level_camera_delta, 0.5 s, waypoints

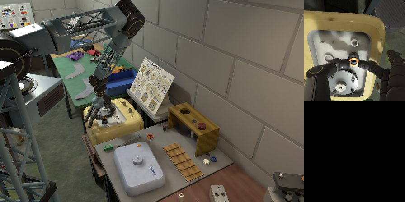R -305 842 1170, 1 100 0, -88 1 -48, 19, tips 0 -23 158, 30 101 173, 0 19 160, -30 109 169. Camera 878, 0 52 85, 100 0 0

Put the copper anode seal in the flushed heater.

R500512499500500500485t500503499i500500500m500498500r500500500
